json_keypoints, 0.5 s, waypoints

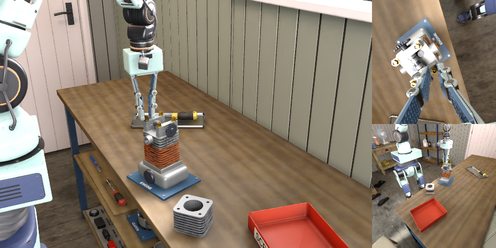R 395 242 229, 0 1 -100, -100 -1 0, 17. Base. Camera 97 -823 680, 33 85 -41, 93 -38 -3
{"arm": {"points": [394.9, 241.1, 349.0, 413.2, 242.4, 228.9, 376.1, 242.1, 229.0]}, "base": [0.0, 0.0, 0.000]}

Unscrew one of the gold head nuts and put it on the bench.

{"arm": {"points": [395.4, 240.8, 350.0, 405.2, 241.6, 230.0, 385.1, 242.3, 230.1]}, "base": [-0.3, -0.1, 0.000]}
